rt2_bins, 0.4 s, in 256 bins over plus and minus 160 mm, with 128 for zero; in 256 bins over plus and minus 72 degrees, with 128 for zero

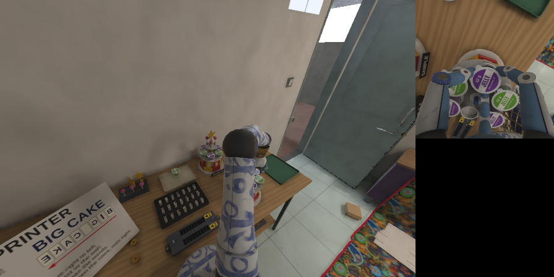R 382 -425 153, 8 -11 -99, -99 7 -8, 41, tips 0 -27 146, 25 15 146, -24 15 146. Base. Camera 17 106 769, 73 -42 -55, -50 -87 0

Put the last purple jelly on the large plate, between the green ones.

0 128 128 127 128 128 128 177 128 121 130 138 135 131 119 133 131 128 128 128
